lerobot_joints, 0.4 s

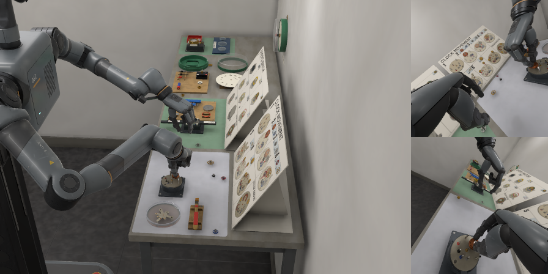R joints 39 35 -54 100 63 -56 -11, 529 17 65, -6 4 -100, 36 93 2, 0, tips 16 37 124, 24 57 125, 6 45 63, -14 42 56. L joints 3 60 -29 122 30 -39 29, 543 220 113, 22 -10 -97, -88 40 -24, 22, tips 16 -20 124, 26 -72 125, 6 -44 75, -13 -41 66. Torso joints 762. Base. Camera 684 -1330 1092, -3 84 -55, 100 5 1
{"right_j1.pos": 39.0, "right_j2.pos": 35.4, "right_j3.pos": -54.1, "right_j4.pos": 99.9, "right_j5.pos": 62.8, "right_j6.pos": -55.8, "right_j7.pos": -11.2, "right_grip.pos": 0, "right_thumb_x.pos": 15.8, "right_thumb_y.pos": 37.3, "right_thumb_z.pos": 123.6, "right_index_x.pos": 24.4, "right_index_y.pos": 57.2, "right_index_z.pos": 125.1, "right_middle_x.pos": 5.6, "right_middle_y.pos": 45.3, "right_middle_z.pos": 63.5, "right_ring_x.pos": -13.5, "right_ring_y.pos": 42.4, "right_ring_z.pos": 56.2, "left_j1.pos": 3.0, "left_j2.pos": 60.2, "left_j3.pos": -28.9, "left_j4.pos": 121.8, "left_j5.pos": 29.5, "left_j6.pos": -39.3, "left_j7.pos": 28.9, "left_grip.pos": 23, "left_thumb_x.pos": 16.3, "left_thumb_y.pos": -19.6, "left_thumb_z.pos": 123.7, "left_index_x.pos": 25.8, "left_index_y.pos": -72.4, "left_index_z.pos": 125.0, "left_middle_x.pos": 5.6, "left_middle_y.pos": -43.8, "left_middle_z.pos": 74.9, "left_ring_x.pos": -13.2, "left_ring_y.pos": -40.7, "left_ring_z.pos": 66.2, "t1.pos": 762.0, "forward.pos": 0.0, "left.pos": 0.0, "turn_left.pos": 0.0}

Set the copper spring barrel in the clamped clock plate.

{"right_j1.pos": 38.9, "right_j2.pos": 35.1, "right_j3.pos": -54.3, "right_j4.pos": 99.4, "right_j5.pos": 62.7, "right_j6.pos": -55.4, "right_j7.pos": -11.5, "right_grip.pos": 0, "right_thumb_x.pos": 18.2, "right_thumb_y.pos": 44.4, "right_thumb_z.pos": 121.2, "right_index_x.pos": 24.4, "right_index_y.pos": 49.8, "right_index_z.pos": 122.5, "right_middle_x.pos": 5.6, "right_middle_y.pos": 45.4, "right_middle_z.pos": 63.5, "right_ring_x.pos": -13.4, "right_ring_y.pos": 42.4, "right_ring_z.pos": 56.2, "left_j1.pos": 3.0, "left_j2.pos": 60.2, "left_j3.pos": -28.9, "left_j4.pos": 121.8, "left_j5.pos": 29.5, "left_j6.pos": -39.3, "left_j7.pos": 28.9, "left_grip.pos": 23, "left_thumb_x.pos": 16.4, "left_thumb_y.pos": -19.1, "left_thumb_z.pos": 123.7, "left_index_x.pos": 25.5, "left_index_y.pos": -71.9, "left_index_z.pos": 124.7, "left_middle_x.pos": 5.6, "left_middle_y.pos": -43.9, "left_middle_z.pos": 74.6, "left_ring_x.pos": -13.4, "left_ring_y.pos": -40.6, "left_ring_z.pos": 65.6, "t1.pos": 762.0, "forward.pos": 0.0, "left.pos": 0.0, "turn_left.pos": 0.0}
